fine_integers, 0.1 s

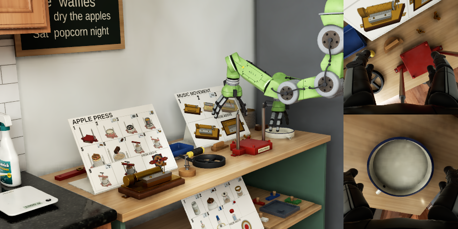R 478 -315 40, -1 0 -100, 4 -100 0, 126, tips 18 -94 133, 18 94 134, -18 94 134, -18 -94 134. L 593 63 182, 19 -18 -96, -70 -71 0, 126, tips 18 74 147, 18 -74 147, -18 -74 147, -18 74 147. Base. Camera -309 2028 592, 52 -83 -19, -85 -52 -4
47763,-31500,3963,-31380,-627,134,12610,1843,-9401,13302,1842,9430,13358,-1842,9434,13356,-1842,-9437,13354,59275,6283,18172,27930,-11467,3810,12610,1842,7401,14657,1842,-7409,14653,-1842,-7409,14653,-1842,7409,14653,0,0,0

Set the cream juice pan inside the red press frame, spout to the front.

47771,-31541,2703,-31396,-633,67,12610,1843,-9393,13307,1842,9453,13379,-1842,9458,13376,-1842,-9459,13375,59250,6305,18183,27926,-11467,3820,12610,1842,7402,14657,1842,-7410,14652,-1842,-7410,14652,-1842,7409,14652,3,8,-2
